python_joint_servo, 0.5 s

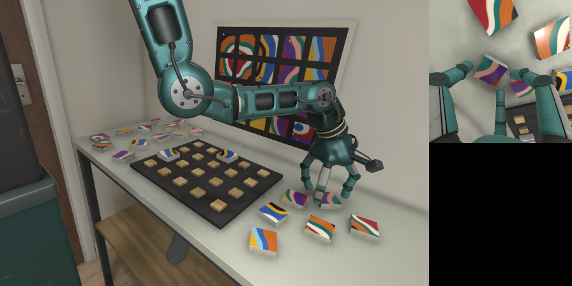R joints 35 11 84 -11 -56 -163, 421 -261 872, 0 0 -100, -65 76 0, 65, tips 0 -64 153, 25 14 153, -25 14 152. Torso joints 812. Base. Camera -110 -359 1194, 70 59 -41, 66 -75 6
arm.servo_j([0.614, 0.186, 1.466, -0.189, -0.979, -2.843])
arm.gripper.move(0.065)
arm.move_thumb(0.000, -0.064, 0.153)
arm.move_index(0.025, 0.014, 0.153)
arm.move_middle(-0.025, 0.014, 0.152)
torso.move(0.812)
base.move(0.000, 0.000, 0.000)

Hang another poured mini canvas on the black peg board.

arm.servo_j([0.612, 0.186, 1.414, -0.197, -0.928, -2.828])
arm.gripper.move(0.064)
arm.move_thumb(0.000, -0.064, 0.152)
